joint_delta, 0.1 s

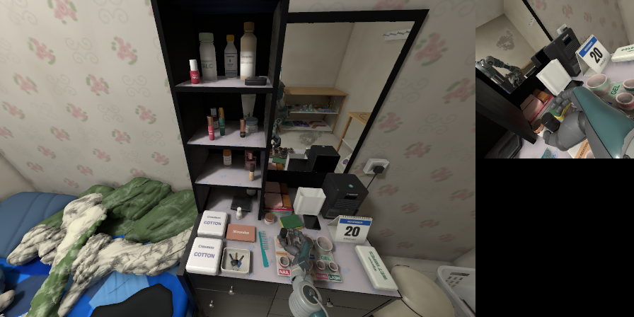R joints -31 18 2 117 -56 -35 159, 432 -308 361, 94 18 -28, 18 -98 -3, 42, tips 15 18 124, 24 76 125, 6 75 126, -10 40 66, -21 39 59. Torso joints 697. Base. Head -15 34. Camera 137 -27 978, 80 -21 -56, -26 -97 0

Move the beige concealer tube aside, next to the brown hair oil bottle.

R452462547543521541459497t501502499i500500500m500498500r500500500l500500500 B500500500
